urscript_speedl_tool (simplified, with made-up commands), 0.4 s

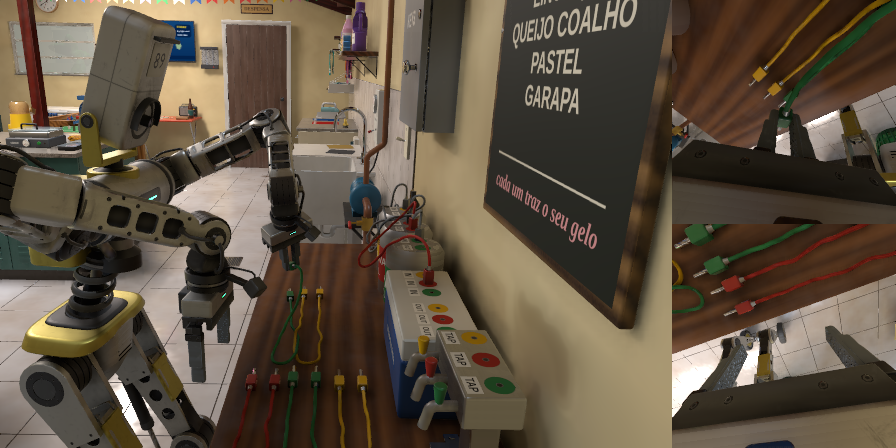R -194 451 754, 0 100 0, -11 0 -99, 110. L -99 444 1163, 5 93 36, -81 25 -53, 17. Base. Camera 553, 1 28 96, 100 -2 0

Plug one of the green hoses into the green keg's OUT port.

right: speedl(in_tool([0.000, 0.000, 0.000, 0.00, 0.00, 0.00]), a=5)
right: rq_move(0)
left: speedl(in_tool([0.091, -0.124, -0.117, 0.04, 0.54, -0.49]), a=5)
left: rq_move(255)
set_base([0.000, 0.000, 0.000])
